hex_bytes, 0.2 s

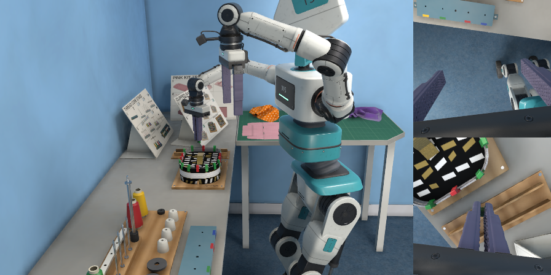R -69 668 1874, 0 100 0, -70 0 71, 7. L 63 327 1196, 0 100 0, -18 0 98, 128. Base. Camera 790, -1 34 94, 100 4 0

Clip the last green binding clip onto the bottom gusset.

80268779D8027FA617FFF800800800800800800000800800800
